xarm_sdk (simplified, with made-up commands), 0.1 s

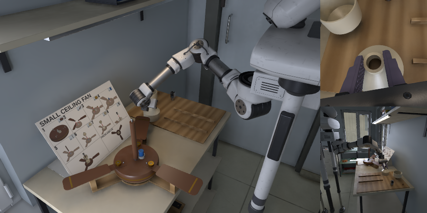R 772 -77 889, 20 -72 -66, -97 -26 0, 30. Base. Camera 102 836 1624, 46 -69 -55, -84 -54 -2
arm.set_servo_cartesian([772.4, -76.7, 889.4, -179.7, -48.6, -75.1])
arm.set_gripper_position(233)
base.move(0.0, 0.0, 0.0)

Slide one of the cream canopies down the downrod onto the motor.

arm.set_servo_cartesian([772.4, -76.8, 900.5, -179.5, -48.4, -75.1])
arm.set_gripper_position(3)
